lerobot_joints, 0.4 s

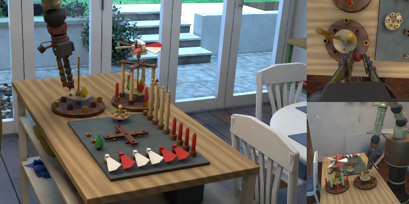R joints -24 45 1 114 -34 12 63, 568 206 942, 19 -4 -98, -10 -100 2, 29. Torso joints 377. Base. Camera -308 -1543 1561, 56 75 -33, 81 -58 5
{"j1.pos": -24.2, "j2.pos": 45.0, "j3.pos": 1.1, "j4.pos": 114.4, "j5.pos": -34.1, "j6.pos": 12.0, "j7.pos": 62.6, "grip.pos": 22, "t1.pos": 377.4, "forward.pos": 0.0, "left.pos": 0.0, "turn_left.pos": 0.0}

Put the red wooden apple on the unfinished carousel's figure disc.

{"j1.pos": -30.0, "j2.pos": 49.0, "j3.pos": 3.7, "j4.pos": 104.2, "j5.pos": -40.6, "j6.pos": 18.5, "j7.pos": 92.9, "grip.pos": 19, "t1.pos": 377.4, "forward.pos": -0.1, "left.pos": 0.0, "turn_left.pos": 0.0}
